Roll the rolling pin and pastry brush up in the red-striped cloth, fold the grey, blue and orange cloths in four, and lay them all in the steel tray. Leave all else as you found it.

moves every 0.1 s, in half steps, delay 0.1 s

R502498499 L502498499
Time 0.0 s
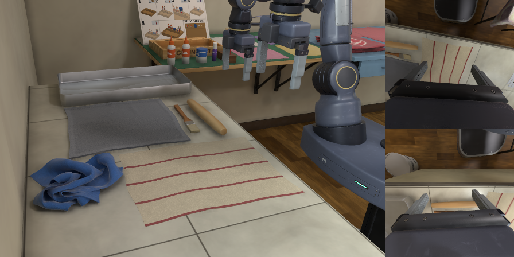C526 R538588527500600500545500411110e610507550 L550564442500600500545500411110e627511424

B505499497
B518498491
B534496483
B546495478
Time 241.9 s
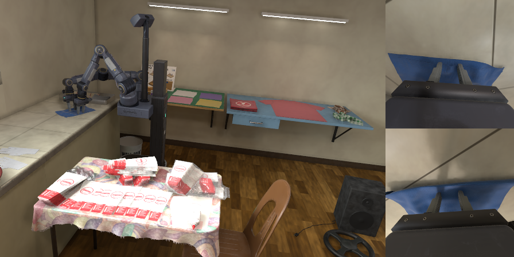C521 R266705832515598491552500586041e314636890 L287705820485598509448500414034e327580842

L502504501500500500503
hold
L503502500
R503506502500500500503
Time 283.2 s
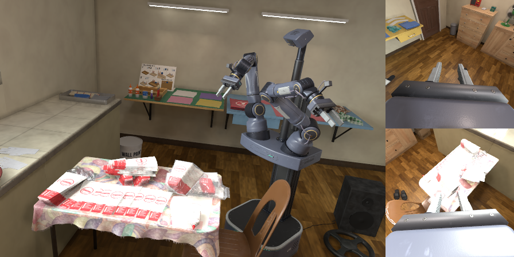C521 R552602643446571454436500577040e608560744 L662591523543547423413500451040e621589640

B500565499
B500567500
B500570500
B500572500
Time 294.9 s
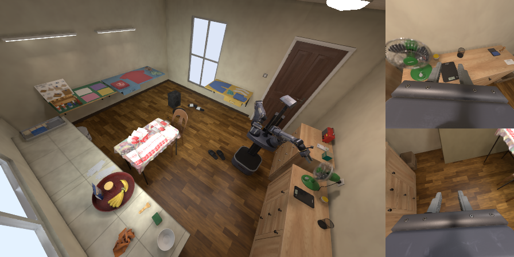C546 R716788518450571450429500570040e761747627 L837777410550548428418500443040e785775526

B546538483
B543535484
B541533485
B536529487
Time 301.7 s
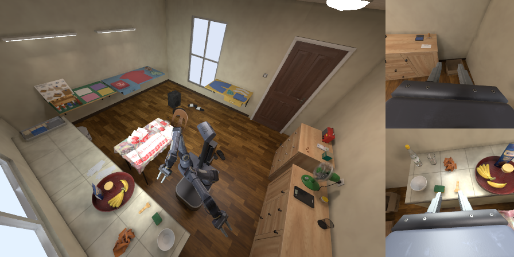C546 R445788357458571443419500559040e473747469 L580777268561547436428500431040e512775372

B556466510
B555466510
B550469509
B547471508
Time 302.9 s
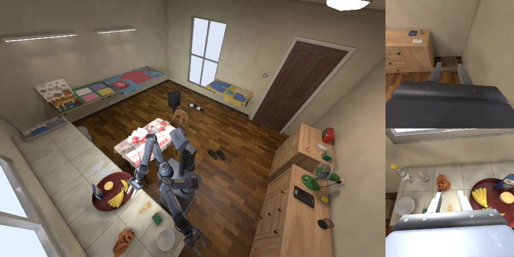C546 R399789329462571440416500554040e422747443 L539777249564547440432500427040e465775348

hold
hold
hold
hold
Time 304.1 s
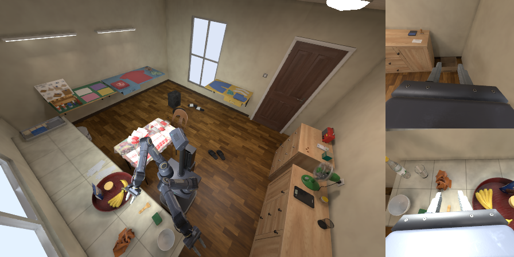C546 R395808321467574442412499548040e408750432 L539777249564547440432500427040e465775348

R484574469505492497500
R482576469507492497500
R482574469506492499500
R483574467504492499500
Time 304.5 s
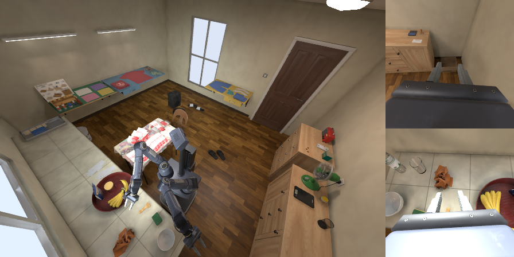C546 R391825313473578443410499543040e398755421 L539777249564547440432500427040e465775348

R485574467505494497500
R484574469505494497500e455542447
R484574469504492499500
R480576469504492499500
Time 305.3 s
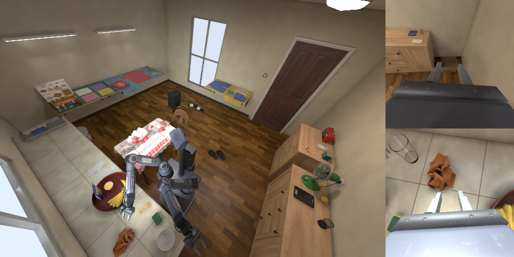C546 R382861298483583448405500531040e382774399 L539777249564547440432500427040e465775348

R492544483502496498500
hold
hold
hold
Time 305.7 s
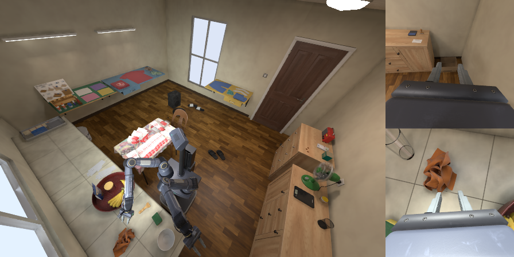C546 R382864296484584448405500530040e381779395 L540777249564547440432500427040e465775348

hold
hold
R500496500
hold
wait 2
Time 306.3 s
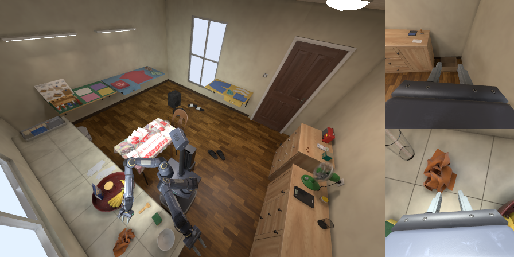C546 R381864296484584448405500530040e380779396 L540777249564547440432500427040e465775348

L488506512504512501490
L476514525508524503500
L471518532510528503500
L469520530510528503500
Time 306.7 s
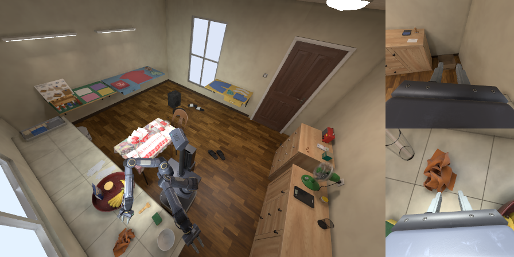C546 R381864296484584448405500530040e380779396 L535780253555551434422502437030e467770358

L466520525510528503500
L464522525510530503500
R502498500 L464524525508530501500
L464526525508528503500
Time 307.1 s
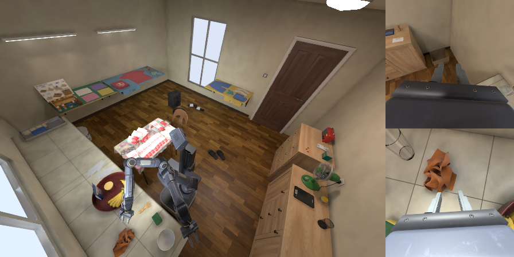C546 R381864296484584448405500530040e380779395 L526786259536557426409505459030e472763371

L462526525510528503500
L460526524510528503500
L460528524510528503500e525486534
L458530524510528503500
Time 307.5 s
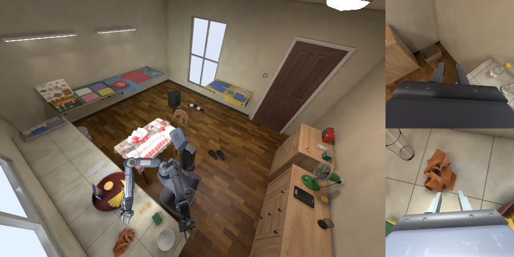C546 R381864296484584448405500530040e380779395 L518791263521562425403505477030e479758381

L458530524510528501500
L456532524510528503500
L456534524510528503500
L456534524510528503500
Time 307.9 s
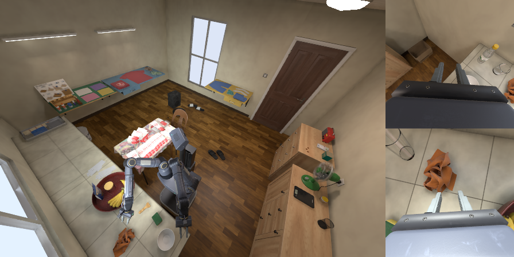C546 R381864296484584448405500530040e380779395 L506799268502569427400504501030e487754387

L454534526510528503500
L454534526510528503500
L454534526510528503500e550478503
L452536525508530503500e553478498
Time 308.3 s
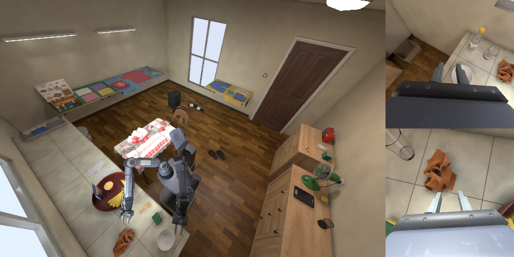C546 R381864296484584448405500530040e380779395 L497806273487573433402501520030e497750390

L452534523504530503500e551480495
L448538523500530502500e554482492
L448538521498530502500e557482484
L446540520498530502500e559480470
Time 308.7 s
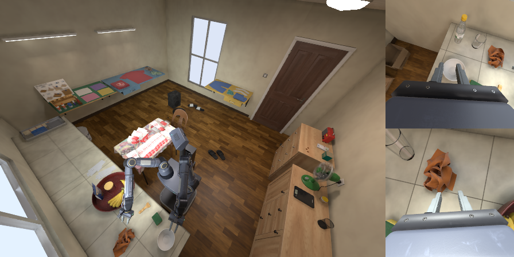C546 R381864296484584448405500530040e380779395 L486814278472573438409500541030e509746388

L443544518499530504500e559480456
L443546516499528504500e559484442
L441548514498530502500
L439546513498530502500
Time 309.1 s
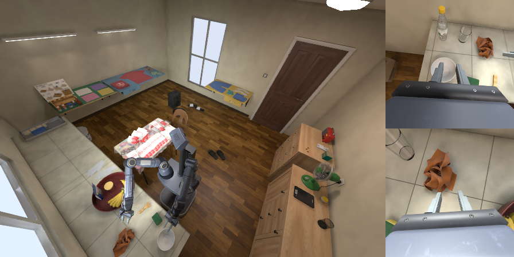C546 R381864296484584448405500530040e380779395 L473825281458572445420499560030e521742376

L442544512497528504500e537498416
L448542509497524504500e524504421
L450540509498522502500e513508423
L450538507498522502500e503510426
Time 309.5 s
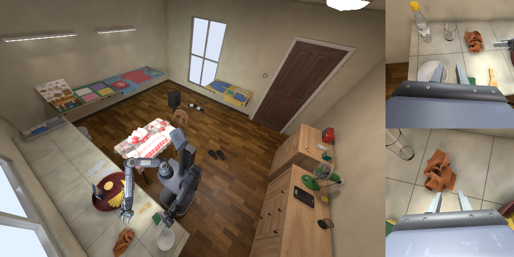C546 R381864296484584448405500530040e380779395 L460834283447571453433499574030e527743359

L450540507499522504500e490514428
L448544507499524504500e474518431
L445546506498526502500e452520442
L438552507498526502500e428524451
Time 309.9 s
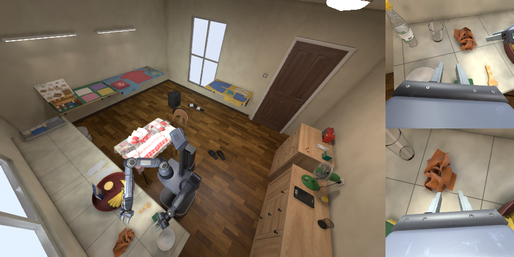C546 R381864296484584448405500530040e381779395 L448844284438569462447499585030e522746345

L432556508497528504500e418530452
L430558508497530504500
L428562506497530504500
L443552506498524502500
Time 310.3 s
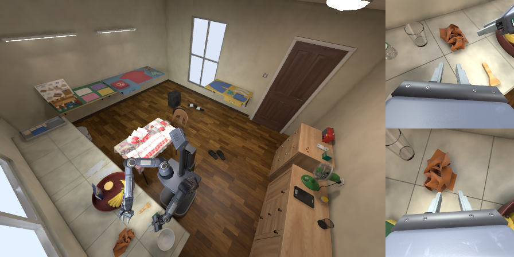C546 R381864296484584448405500530040e381779395 L433857285430567475466500594030e504754335

L471526504498514502500
L493504503
L504498503500500500500
hold
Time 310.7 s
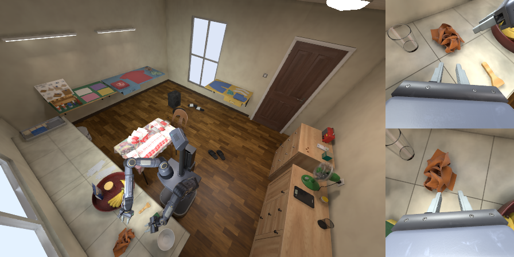C546 R381864296484584448405500530040e381779396 L429861285429567479472500596030e500757332

hold
R496500499503512494490
R492502499503522490500
R492504499504528488500
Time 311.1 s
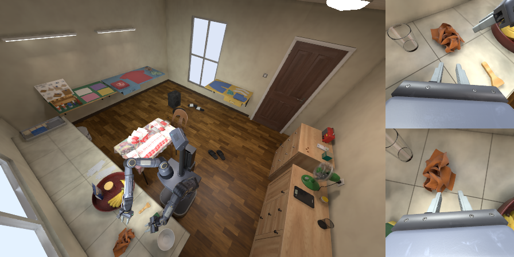C546 R380864296483585451408503538034e381779394 L429861285429567479472500596030e500757332

R494504499504528486500
R494506501504528486500
R492506501504528488500e498514486
R494504499504526488500
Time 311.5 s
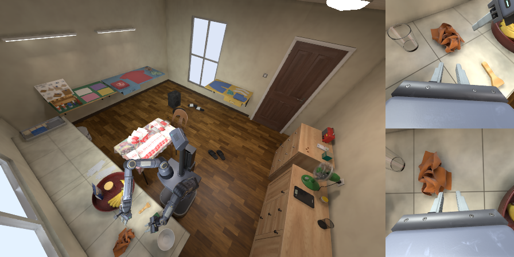C546 R378866295481588457418510557030e381781391 L429861285429567479472500596030e500757332

R494504499504526486500
R494504497504528486500
R494504497504528486500
R496504499504528488500
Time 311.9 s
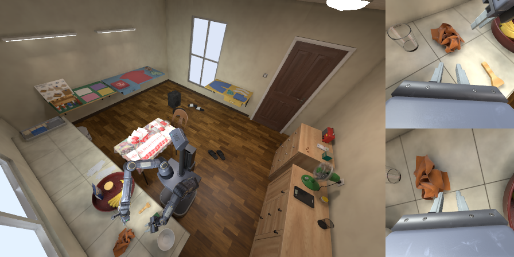C546 R377867295483592464435517574030e381783388 L429861285429567479472500596030e500757332

R496504499504528488500
R496504497504526488500
R496506497504526486500
R498506498504528486500
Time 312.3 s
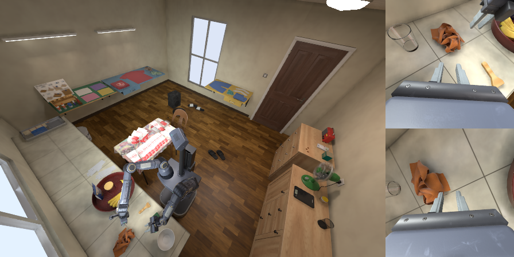C546 R376869294485594470451519585030e382785385 L429861285429567479472500596030e500757332

R498506498506528487500
R499506496506528489500
R499504496504528488500
R500504498504528488500
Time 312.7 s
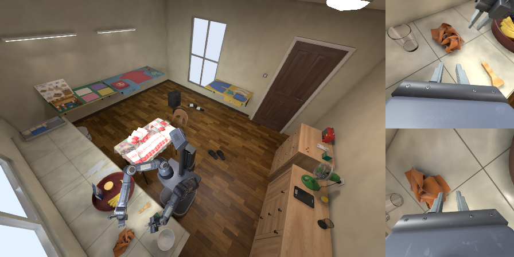C546 R375870293488596477472519594030e383787381 L429861285429567479472500596030e500757332

R500506498504528488500
R499504494503528490500
R501504494505530491500
R501504494505530491500
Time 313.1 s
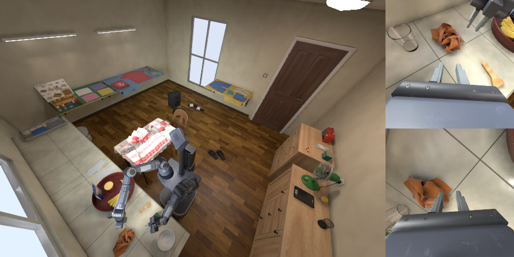C546 R375872292491598482495517598030e384790377 L429861285429567479472500596030e500757332

R501506494503530490500
R501506494504530488500
R501504494504528488500
R503506492505528491500
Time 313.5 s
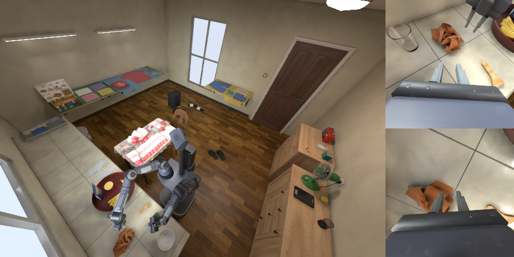C546 R375873290496599487518514597030e386794373 L429861285429567479472500596030e500757332

R503506494505530491500
R505506495503530490500
R503506494503530490500
R505508497506530489500
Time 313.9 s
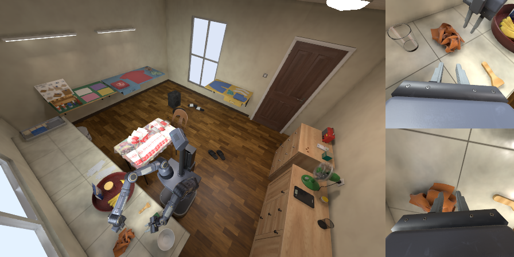C546 R375875288501600491540508591030e387797369 L429861285429567479472500596030e500757332

R505508497506530489500
R507510497503530490500
R506510499503526490500
R506512501503516494500
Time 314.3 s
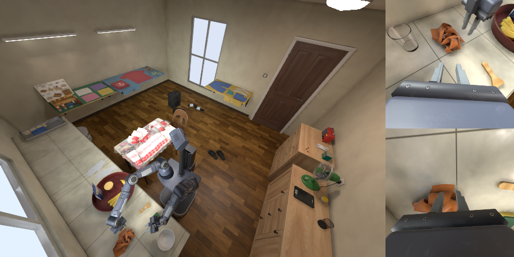C546 R376877288507600494560501580030e388801366 L429861285429567479472500596030e500757332

R504516499
R506520499
R506524501
R506526501e494522497
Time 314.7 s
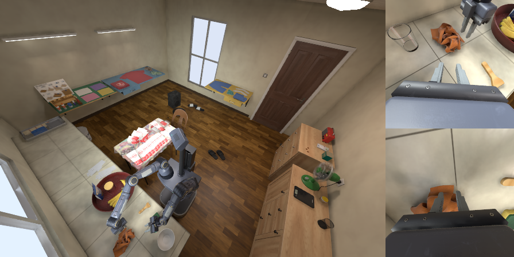C546 R377882287508599494562500579030e389804365 L429861285429567479472500596030e500757332

R504524501
R502514500
hold
hold
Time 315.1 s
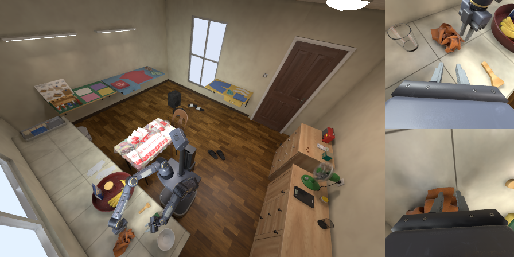C546 R377885287508599494562500579030e388806365 L429861285429567479472500596030e500757332

hold
R502508500
R500526500
R500532500
R500520502
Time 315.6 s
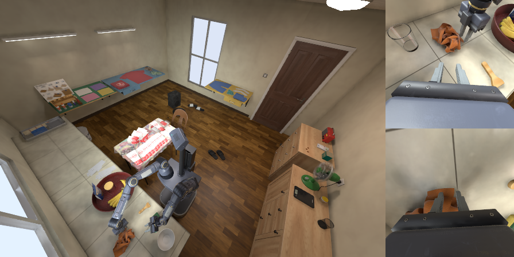C546 R377889287508599494562500579030e388809364 L429861285429567479472500596030e500757332

R502506500
R502502500
R502504500
R502506502
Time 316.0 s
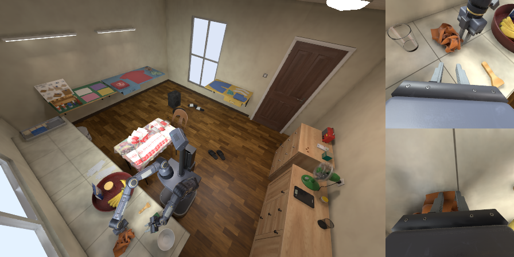C546 R377891286508599494562500579030e388810364 L429861285429567479472500596030e500757332

hold
R502506502
R502506502500500500492
hold
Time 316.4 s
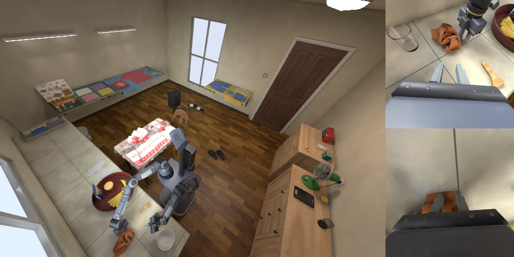C546 R377891286507599493562501579030e388810364 L429861285429567479472500596030e500757332

hold
R502504502
R503504505
R503504505502500498503
R503504505502500498496
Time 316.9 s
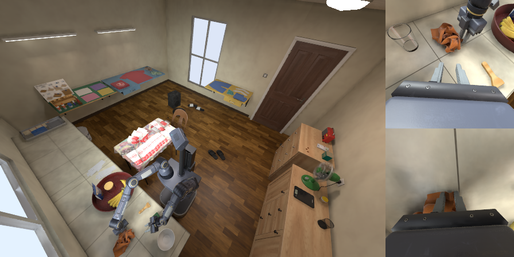C546 R377891286507599493562501579022e388810364 L429861285429567479472500596030e500757332

hold
hold
R503506505
hold
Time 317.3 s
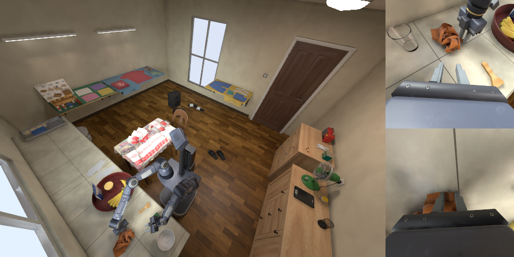C546 R377891286508599493562500579018e388810364 L429861285429567479472500596030e500757332

hold
R504504503500500500494
hold
hold
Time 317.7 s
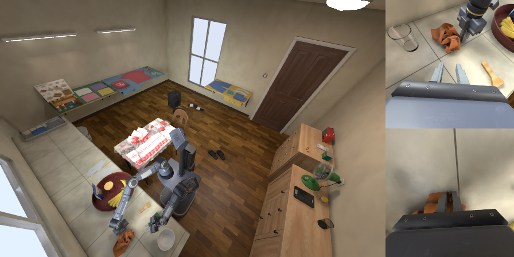C546 R377891286507599493562501578012e388810364 L429861285429567479472500596030e500757332

R503504505
R503506505500500498494
R503506505500500498494
R503504505
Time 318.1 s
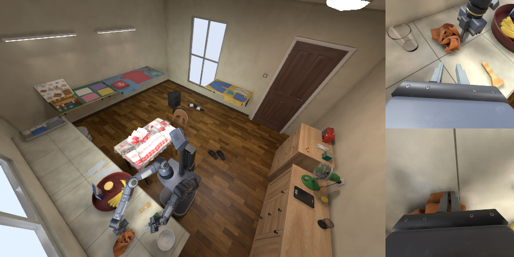C546 R377891286508599493562501578004e388810364 L429861285429567479472500596030e500757332

R503504505502500498495
hold
R503506505
hold
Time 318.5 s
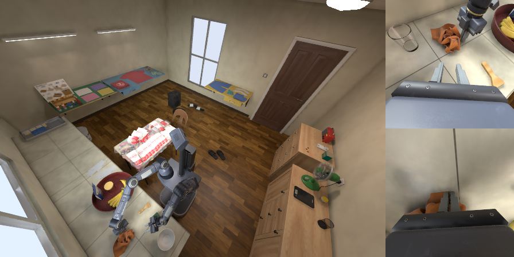C546 R377891286508599493562500578004e388810364 L429861285429567479472500596030e500757332

hold
R502504502
hold
hold
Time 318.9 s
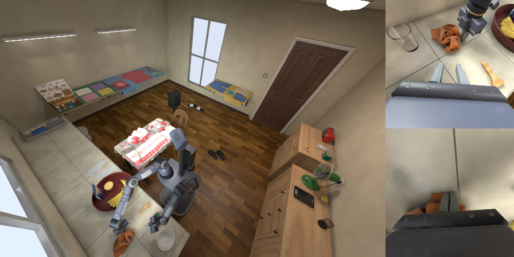C546 R377891286508599493562500578002e388810364 L429861285429567479472500596030e500757332

R502506502
hold
hold
hold
R501504504
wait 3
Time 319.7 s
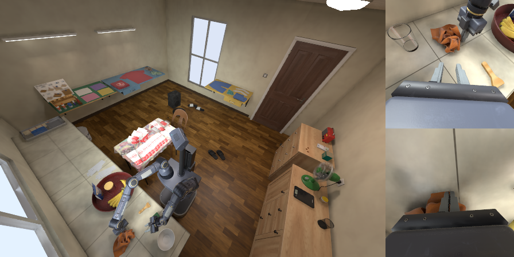C546 R377891286508599493562500578002e388810364 L429861285429567479472500596030e500757332

hold
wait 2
R504488503500500502500 L504496503
R504472501 L507492505500502502500
R504456499498500502500 L509488505
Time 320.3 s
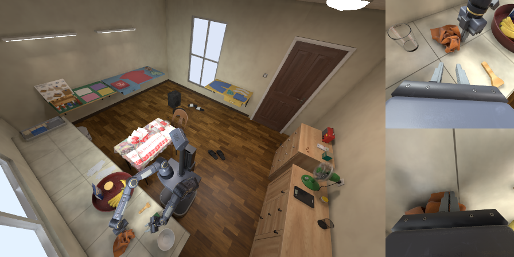C546 R377890286507599493562501578002e388808364 L429860285429567479472500596030e500757333

R504450501496500501500 L512486504
R506448501 L511484506500502502500
R506446499498500502500 L511482506
R507442497493498505500 L514480504500502502500
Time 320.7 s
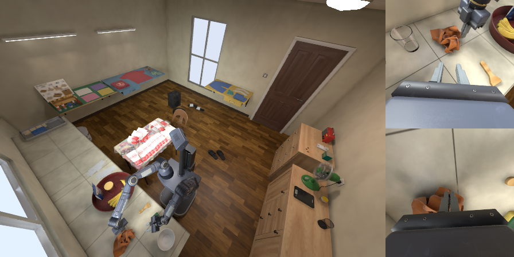C546 R378878286506599491562503578002e389801366 L432857286427566480473500596030e504755334

R505438497491498507500 L514476504499504504500
R504432499489500508500 L516472504499506504500
R508432497489500508500 L516468504500506502500
R508424497487500508500 L518462505498506502500
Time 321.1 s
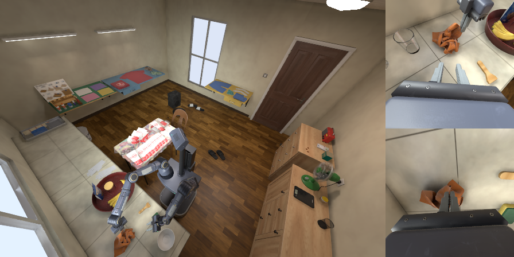C546 R379866285501599484561512578002e389791371 L434852286425564482476499597030e510752335

R508422499487498508500 L518460505497506504500
R508420501486498510500 L518458505499506504500
R508422501489500508500e509464524 L518460505500506502500
R504420501489500508500e509466524 L518460505500506502500
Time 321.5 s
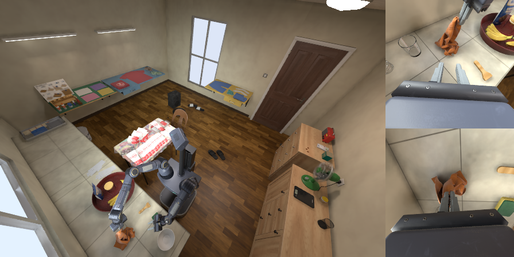C546 R380849284495597475559523577002e391780377 L438843287423562485481500598030e517749339

R504420503489500508500e511466524 L517460507500506502500
R506418503489498508500e513466524 L519460509499506504500
R505416505489498508500e513468524 L519460509499506504500
R505416509491498509500 L521460511499506504500
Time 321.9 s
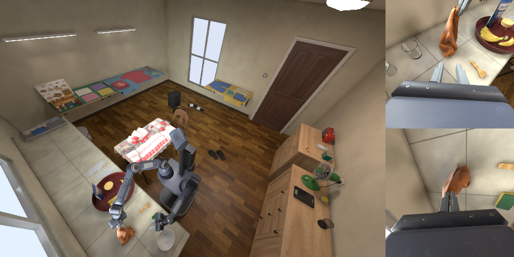C546 R381832285489594467557533575002e394772383 L442835288421561488485500599030e524747343

R504418511491498509500 L521462511499506504500
R506414513489498508500 L520460513499506504500
R508412515489498508500 L520460513499506504500
R508414515491498509500 L520462515499506504500
